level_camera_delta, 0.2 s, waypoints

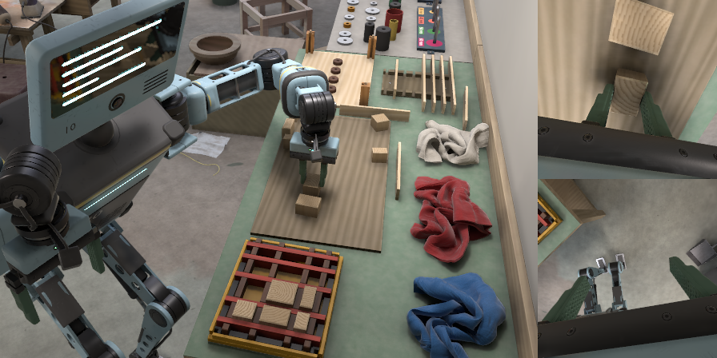R -308 658 566, 0 100 0, -60 0 -80, 110. L 105 885 1111, 0 100 0, -96 0 26, 37. Base. Camera 930, 0 62 78, 100 1 0

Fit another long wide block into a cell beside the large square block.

R500500500 L500496500500500500463 B500500500
